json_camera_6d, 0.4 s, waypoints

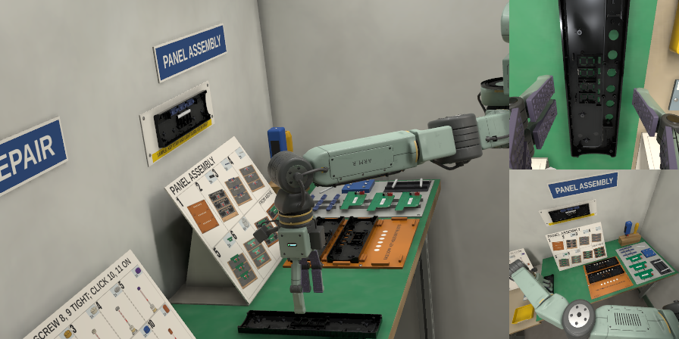R 97 239 1464, 13 96 27, -32 29 -90, 78. Base. Camera 694, -13 -96 -27
{"arm": {"position": [0.097, 0.239, 1.464], "rotation": [0.939, -0.035, -0.343, -0.318, 0.295, -0.901], "gripper": 0.078}, "base": [0.000, 0.000, 0.000]}

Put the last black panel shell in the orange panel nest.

{"arm": {"position": [0.103, 0.285, 1.478], "rotation": [0.938, -0.034, -0.344, -0.320, 0.294, -0.901], "gripper": 0.092}, "base": [0.000, 0.000, 0.000]}
